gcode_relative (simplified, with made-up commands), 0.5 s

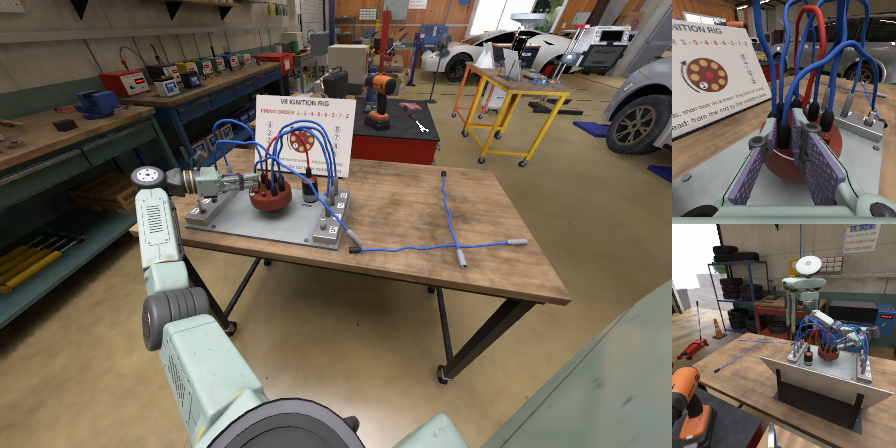R 900 -109 988, 0 -98 -21, -100 0 2, 18. Base. Head -29 41. Camera 229 -40 1351, 66 -36 -66, -48 -88 0

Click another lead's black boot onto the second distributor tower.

G91 G1 X-0.2 Y0.3 Z4.5 A-0.5 B-0.2 C0.0 S0.4
